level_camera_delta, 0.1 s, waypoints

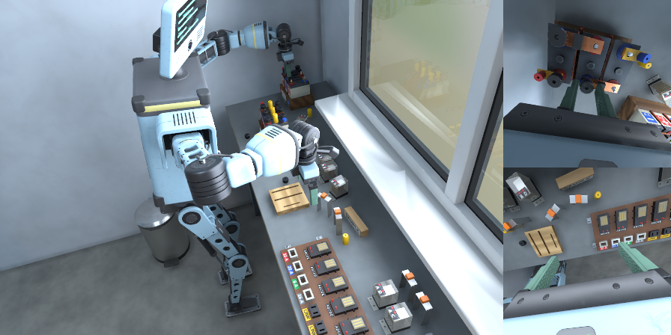R 41 863 870, 0 100 1, 23 1 -97, 110. L 37 947 1786, 0 100 0, 20 0 -98, 31. Base. Camera 1113, -10 65 75, 99 15 0

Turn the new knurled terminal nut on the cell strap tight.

R500500500499500500500 L500499500500465500500 B500500500
